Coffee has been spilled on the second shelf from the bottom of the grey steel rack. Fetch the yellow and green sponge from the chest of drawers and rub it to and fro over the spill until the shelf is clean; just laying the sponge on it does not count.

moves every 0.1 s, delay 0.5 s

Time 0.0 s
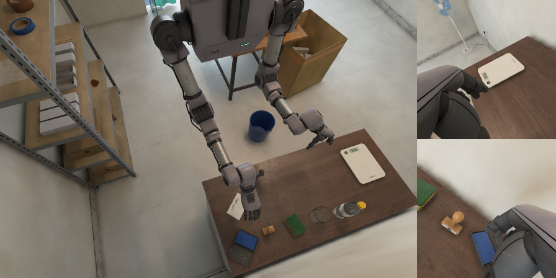C563 R550775303499600500532500405096t515488623i526605624m505606625r484606622l460602603e492705388 L633748369500597476405493470096t515512623i526395624m505394625r484394622l460398603e570714444

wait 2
Rr501490501l500498501
Rr504458494l505476507
Rr505436467l511447495
Rr504447447l512439468
Rr501475456l508459453
Rr500495477l502487464
Rr500499493l499501484
Rr500500495l500501494
R495496499499503499500r500501496l500500496 L500497499499500500500
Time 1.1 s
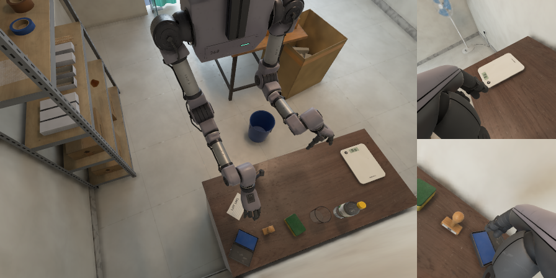C563 R550775303499600500532500405096t515488623i526605624m505606625r487565615l466577610e492705388 L633748369500597476405493470096t515512623i526395624m505394625r484394622l460398603e570714444

R488490498498507496500 L501492498498500499500
R481485497497510494500 L501489498497500499500
R477481496496513493500 L501488498496500499500
R475480495495514493500 L502486497496500498500
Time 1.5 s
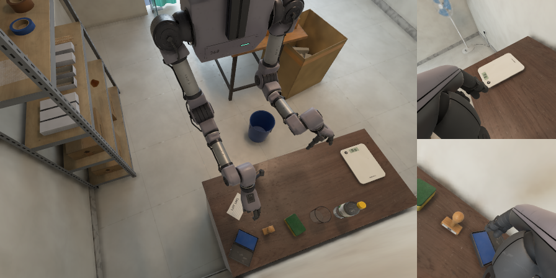C563 R550775303499600500532500405096t515488623i526605624m505606625r489539570l473537564e492705388 L633748369501597476405493470096t515512623i526395624m505394625r484394622l460398603e570714444

R474480495495515493500 L502485497496500498500
R475481495495515493500 L501484496495500499500
R475481495495515492500 L502482497494499498500
R474482495495514492500 L502481497494499498500
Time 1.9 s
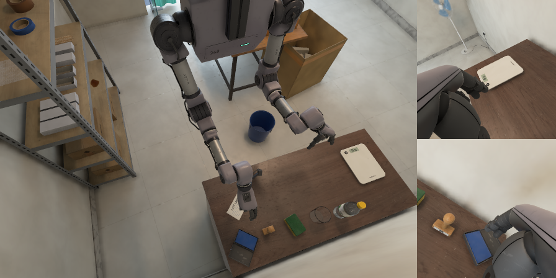C563 R546771302505600497523496403096t515488623i526605624m505606625r489540566l473537560e489708392 L634745369501596473405493471096t515512623i526395624m505394625r484394622l460398603e570714444

R475484495495514493500 L501482497495500498500
R476484495495515493500 L502481497495500498500
R476485496496515493500 L502481498495500498500
R474485496495515493500 L502481499494500498500
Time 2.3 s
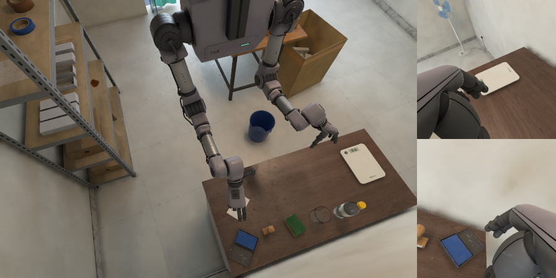C563 R535762300514598487500487401096t515488623i526605624m505606625r489540566l473537560e483711399 L634739367503594467404493471096t515512623i526395624m505394625r484394622l460398603e570714444

R475486496495514493500 L501481499494500498500
R476487496495514492500 L501481500494499498500
R476487495495515492500 L500481500494499498500
R476488495495515493500 L500481501495500498500
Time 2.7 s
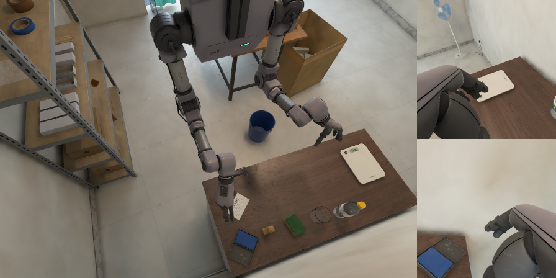C563 R524754297522595476476481405096t515488623i526605624m505606625r489540566l473537560e477713403 L635730365506591459404494471096t515512623i526395624m505394625r484394622l460398603e570714444

R475489495495515493500 L501480500495500498500
R476489495495514493500 L501481500494500498500
R476490496496514493500 L500482502494500498500
R476491496496515493500 L500481503495500498500
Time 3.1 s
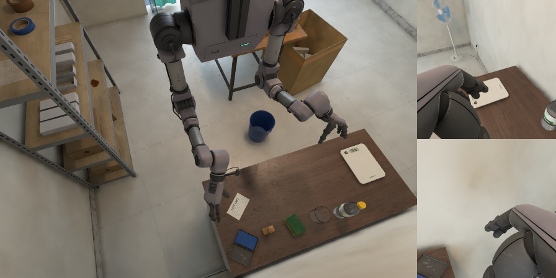C563 R513748295526589464453479414096t515488623i526605624m505606625r489540566l473537560e471714406 L636721365509587451404494471096t515512623i526395624m505394625r484394622l460398603e570714444

R476492495495515493500 L500481502495499498500
R477492495495515492500 L500482502495499498500
R476493495495515492500 L500484503495500499500
R477493495495514493500 L500485503495500499500
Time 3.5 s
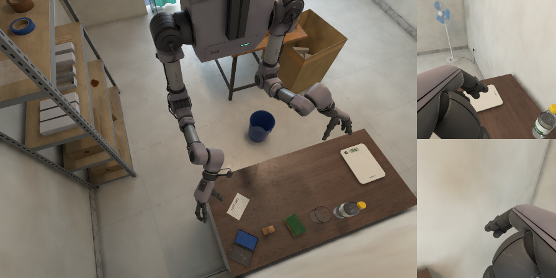C563 R502742292527583451433480429096t515488623i526605624m505606625r489540566l473537560e466714406 L636712365512582444404494471096t515512623i526395624m505394625r484394622l460398603e570714444

R477494495495514493500 L500485503495500498500
R478495496496514494500 L499486502496500498500
R480496496497512494500 L500487502496500499500
R487497497498508496500 L500491501
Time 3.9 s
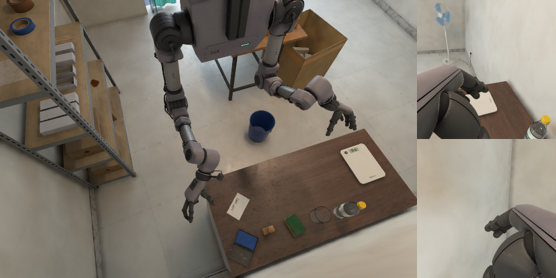C563 R491738290524576440416485448096t515488623i526605624m505606625r489540566l473537560e462714405 L636704366515577438404495471096t515512623i526395624m505394625r484394622l460398603e570714444

R495499499499504499500 L500497501
hold
hold
hold
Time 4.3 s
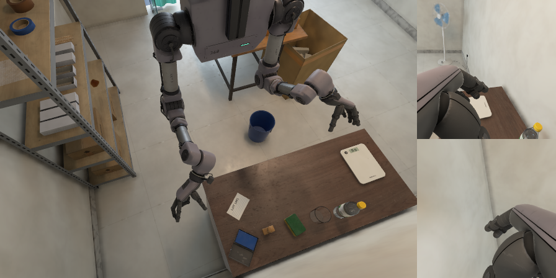C563 R481735287518569430406492467096t515488623i526605624m505606625r489540566l473537560e458713402 L636697367516572433404495472096t515512623i526395624m505394625r484394622l460398603e570714445

B501503503
B502512509
B503525518
B505537527
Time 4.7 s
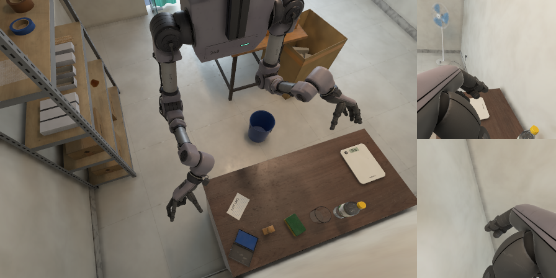C563 R478734286515567427403495475096t515488623i526605624m505606625r489540566l473537560e457713401 L637695367517570431404495472096t515512623i526395624m505394625r484394622l460398603e571714444

B506547535
B506554541
B507559545
B507562547
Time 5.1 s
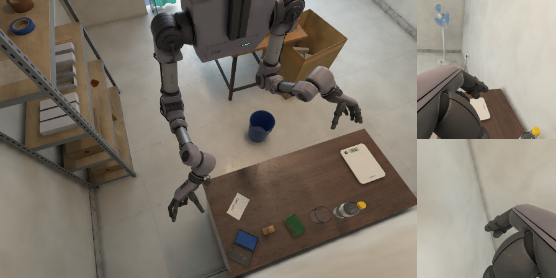C563 R481734286516567427404494474096t515488623i526605624m505606625r489540566l473537560e460713401 L639695369517570431405495471096t515512623i526395624m505394625r484394622l460398603e573714445

B507562546
B507559544
B506556542
B505548536
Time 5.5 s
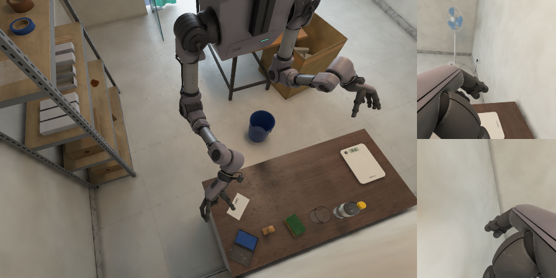C563 R517734288523567429407495464096t515488623i526605624m505606625r489540566l473537560e484713400 L666695386524570433408495461096t515512623i526395624m505394625r484394622l460398603e591714456

B505537528
B504527521
L499500499 B502515512
hold
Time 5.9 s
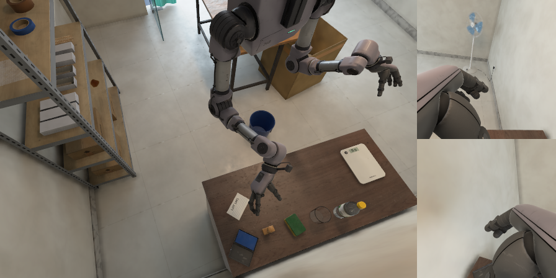C563 R566734296533567433413494451096t515488623i526605624m505606625r489540566l473537560e517713402 L699695415533570437414495449096t515512623i526395624m505394625r484394622l460398603e616714473

hold
hold
hold
hold
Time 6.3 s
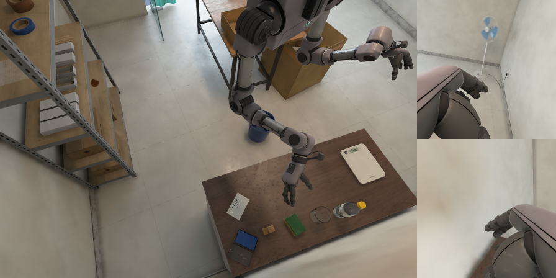C563 R597734306539567437418495444096t515488623i526605624m505606625r489540566l473537560e539713407 L719695436539570441420495441096t515512623i526395624m505394625r484394622l460398603e630714486

hold
R500501500 L500501500
R500504500e500504500 L500504500e500504500
R500509500e500509500 L500509500e500509500
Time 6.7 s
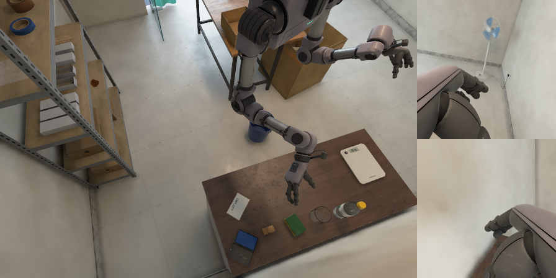C563 R598734306539567437418494443096t515488623i526605624m505606625r489540566l473537560e540713407 L719695437539570441420495440096t515512623i526395624m505394625r484394622l460398603e631714487

R500514500e500514500 L500513500e501514499
R500517500e500518500 L500517500e500518500
R500522500e500521500 L500522500e499521502
R500526500e500521501 L500526500e497521504
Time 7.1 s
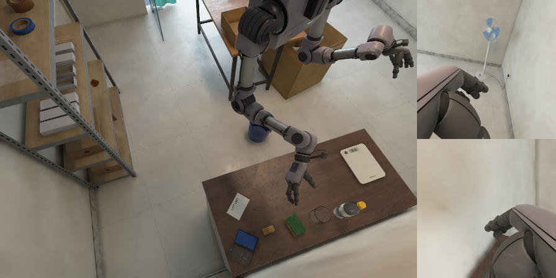C563 R599734307540567437418495443096t515488623i526605624m505606625r489540566l473537560e540713407 L719695438540570441420495440096t515512623i526395624m505394625r484394622l460398603e631714487

R500525500e500521501 L500525500e498521503
R500522500e500521500 L500522500e500521501
R500520500e500521500 L500520500e500521500
R500520500e500520500 L500520500e500520500
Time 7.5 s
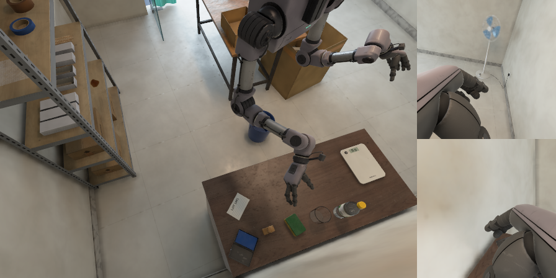C563 R599740307540567437418495443096t515488623i526605624m505606625r489540566l473537560e540719407 L719701438540570441420495440096t515512623i526395624m505394625r484394622l460398603e631720487

R500519500e500520500 L500519500e500520499
R500520500e500520500 L500520500e500520500
R500518500e500520500 L500519500e500520500
R500520500e500520500 L500520500e500520500
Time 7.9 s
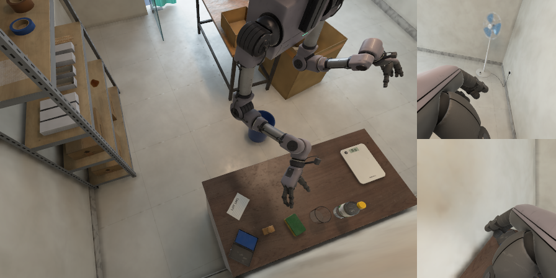C563 R599751307540567437418495443096t515488623i526605624m505606625r489540566l473537560e540728407 L719712438540570441420495440096t515512623i526395624m505394625r484394622l460398603e630729488

R500520500e500520500 L500519500e500520500
R500519500e500519500 L500520500e500519500
R500518500e500520500 L500519500e500520500
R500519500e500520500 L500519500e501520499
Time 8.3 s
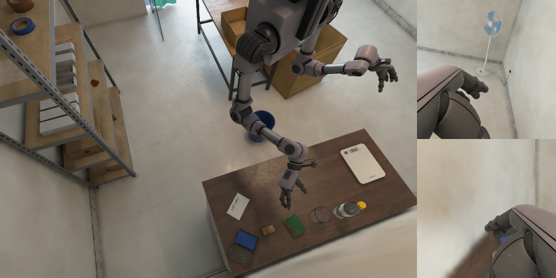C563 R599760307540567437418495443096t515488623i526605624m505606625r489540566l473537560e540737407 L719720438540570441420495440096t515512623i526395624m505394625r484394622l460398603e630738488

R500519500e500520500 L500519500e501520499
R500520500e500520500 L500520500e500520500
R500521500e500521500 L500521500e500521500
R500521500e500521500 L500521500e500521500
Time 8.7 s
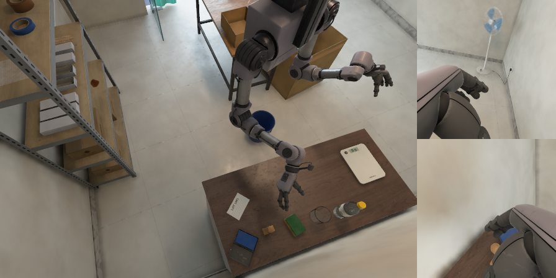C563 R599769307540567437418495443096t515488623i526605624m505606625r489540566l473537560e540746407 L719729438540570441420495440096t515512623i526395624m505394625r484394622l460398603e630747488

R500520500e500520500 L500520500e500520500
R500519500e500519500 L500519500e500519500
R500517500e500520500 L500517500e501519498
R500512500e499519499 L500512500e504518495
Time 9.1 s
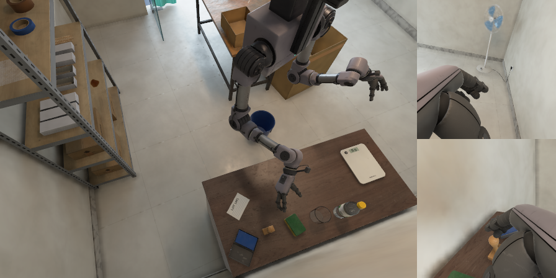C563 R599777307540567437418495443096t515488623i526605624m505606625r489540566l473537560e540755407 L719738438540570441420495440096t515512623i526395624m505394625r484394622l460398603e630756488

R500507500e499512499 L500507500e503512497
hold
hold
L500501500
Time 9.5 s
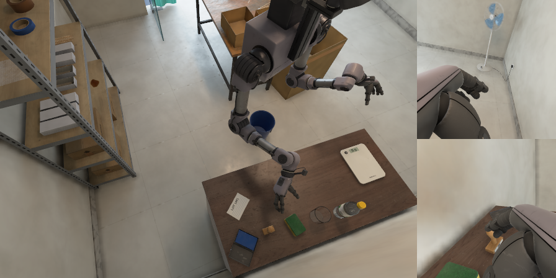C563 R599786307540567437418495443096t515488623i526605624m505606625r489540566l473537560e540764407 L719747438540570441420495440096t515512623i526395624m505394625r484394622l460398603e630765488

hold
hold
R506510490499502499500
R512520480498504499500t500502501i500499501m500498500
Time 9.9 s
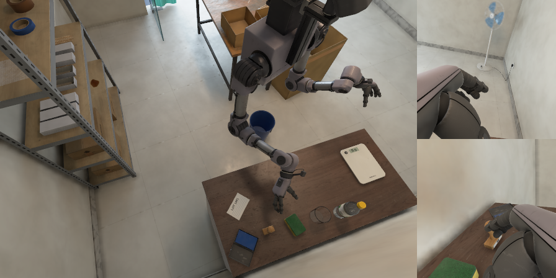C563 R599790307540567437418495443096t515488623i526605624m505606625r489540566l473537560e540769407 L719750438540570441420495440096t515512623i526395624m505394625r484394622l460398603e631770487

R516526474497506498500t500501500i500499500m500499500
R518529472497506498500t500510503i500495502m500495501r500500498l500501499
R516529474497505498500t500504501i500499500m500499500r500500499l500501500
R513527478498504499500t500506501i500498500m500496500r500500501
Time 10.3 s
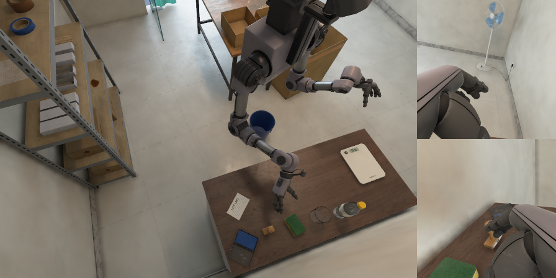C563 R599790307540567437418495443096t515488623i526605624m505606625r489540566l473537560e540769407 L719750438540570441420495440096t515512623i526395624m505394625r484394622l460398603e631770487

R509522484i500498499m500496499r500500501l500500501
R507518489i500496500
R503510494i500497500m500495500
R501503498
